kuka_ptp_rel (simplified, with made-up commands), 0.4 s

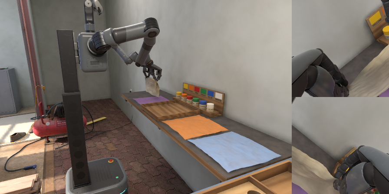R joints 99 49 -113 122 40 -62 114, 542 -13 990, 7 -1 -100, 100 2 7, 0, tips 19 41 122, 24 56 123, 6 48 125, -14 43 56. L joints 91 79 -116 131 26 -49 101, 544 167 992, 9 -1 -100, -99 5 -9, 0, tips 17 -32 123, 24 -47 124, 6 -45 123, -14 -43 56. Torso joints 711. Base. Camera -104 -1340 1218, 37 90 -25, 92 -39 -1

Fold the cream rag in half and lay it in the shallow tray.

R: PTP_REL {A1 -1.23, A2 9.81, A3 -3.67, A4 2.40, A5 -6.53, A6 5.45, A7 -2.85}
L: PTP_REL {A1 0.34, A2 -11.13, A3 2.91, A4 -3.98, A5 1.12, A6 -5.40, A7 4.96}
